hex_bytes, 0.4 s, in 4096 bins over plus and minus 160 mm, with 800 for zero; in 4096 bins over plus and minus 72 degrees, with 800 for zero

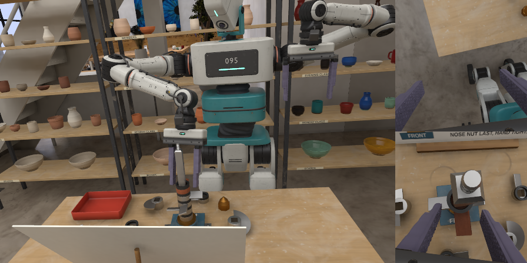R -78 433 713, -10 94 -32, -95 0 31, 66. L 348 229 865, 0 100 0, -99 0 14, 128. Base. Camera 587, -3 35 94, 100 8 0

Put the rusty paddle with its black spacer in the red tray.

90A7C384A7F980B7F3C4B800800800800800800000800800800
